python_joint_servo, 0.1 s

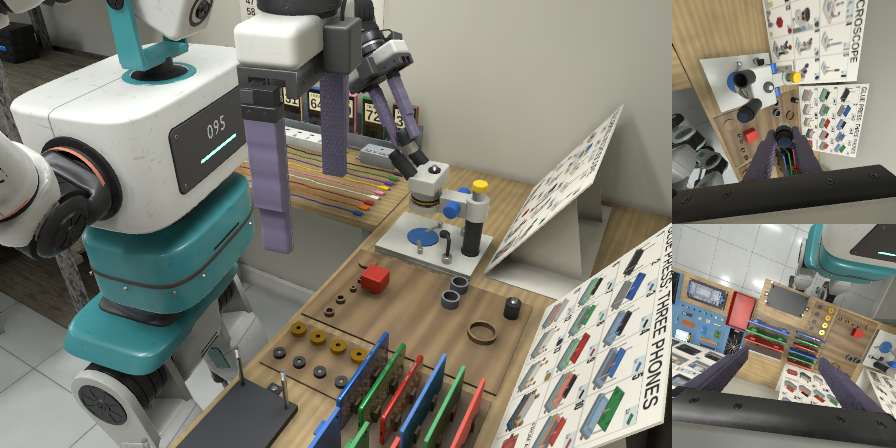R joints 157 35 -124 88 -39 103 -137, 383 -217 1256, 0 0 -100, 0 100 0, 128. L joints 110 107 -83 137 108 -73 -73, 358 315 1087, 52 -36 -77, 79 -15 60, 31. Torso joints 367. Base. Camera 551 -603 1503, -29 78 -55, 94 33 -2
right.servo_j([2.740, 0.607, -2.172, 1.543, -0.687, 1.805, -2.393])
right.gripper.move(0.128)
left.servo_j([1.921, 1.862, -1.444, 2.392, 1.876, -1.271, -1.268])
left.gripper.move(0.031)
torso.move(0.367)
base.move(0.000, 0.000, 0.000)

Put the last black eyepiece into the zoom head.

right.servo_j([2.740, 0.607, -2.172, 1.545, -0.689, 1.804, -2.393])
left.servo_j([2.000, 2.117, -1.505, 2.356, 1.939, -1.300, -1.572])
left.gripper.move(0.019)
